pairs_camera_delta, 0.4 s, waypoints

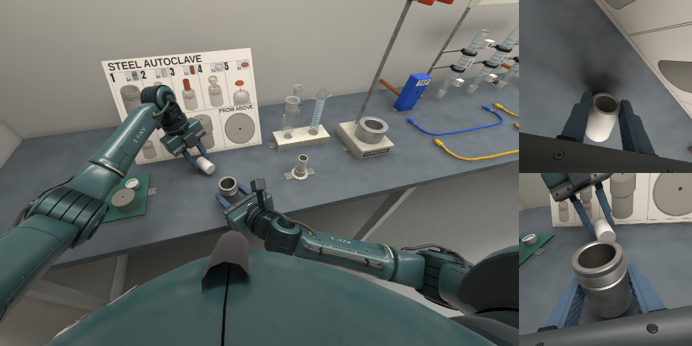R -81 51 548, -60 -36 71, 77 -48 41, 49. L -185 -39 636, 27 66 70, 66 -66 37, 33. Base. Head -7 49. Camera 493, 0 -65 -76

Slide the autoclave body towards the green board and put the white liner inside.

R: position x=-27 y=+0 z=-3 rotation rx=+0.6 ry=-1.3 rz=-1.1 grip=-10 | L: position x=+0 y=-22 z=-56 rotation rx=+20.8 ry=+9.0 rz=+11.7 grip=-8 | base forward=+0 left=+0 turn_left=+0.0
